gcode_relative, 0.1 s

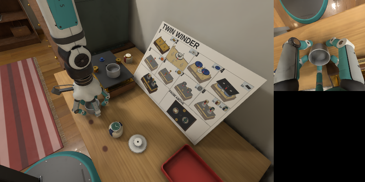R 401 125 23, 0 0 -100, 90 44 0, 71, tips 0 -44 146, 41 -14 147, 26 36 146, -26 35 147, -41 -13 147. Camera 396 -240 505, 33 57 -76, 89 -45 5

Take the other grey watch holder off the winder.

G91 G1 X0.4 Y-0.9 Z6.0 A0.0 B0.0 C0.0 S72.2
